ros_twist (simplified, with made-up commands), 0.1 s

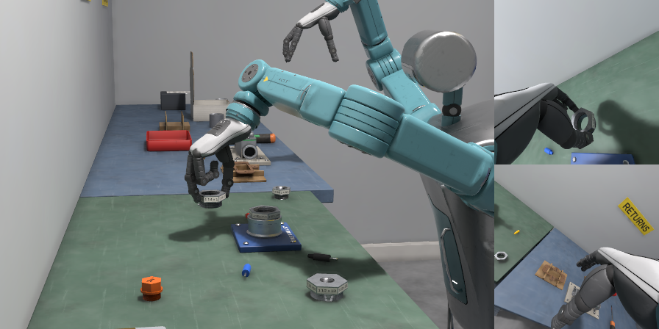R 453 -360 307, 0 0 -100, 100 0 0, 96, tips 15 -12 123, 21 106 124, 4 106 125. L 655 193 89, 0 0 -100, -78 -62 0, 28, tips 16 -16 125, 15 -73 125, 7 -44 65. Base. Camera 532 1425 397, 4 -98 -20, -100 -5 0

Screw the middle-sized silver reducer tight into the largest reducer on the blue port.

right_twist: {linear: {x: 0.000, y: 0.000, z: 0.000}, angular: {x: 0.00, y: 0.00, z: 0.00}}
right_gripper: {position: 0.096}
right_thumb: {thumb_x: 0.000, thumb_y: 0.000, thumb_z: 0.000}
right_index: {index_x: 0.000, index_y: 0.000, index_z: 0.000}
right_middle: {middle_x: 0.000, middle_y: 0.000, middle_z: 0.000}
left_twist: {linear: {x: -0.183, y: -0.004, z: 0.053}, angular: {x: -0.01, y: 0.01, z: 0.69}}
left_gripper: {position: 0.013}
left_thumb: {thumb_x: 0.000, thumb_y: 0.000, thumb_z: 0.000}
left_index: {index_x: 0.000, index_y: 0.000, index_z: 0.000}
left_middle: {middle_x: 0.000, middle_y: 0.000, middle_z: 0.000}
cmd_vel: {linear: {x: 0.000, y: 0.000}, angular: {z: 0.00}}
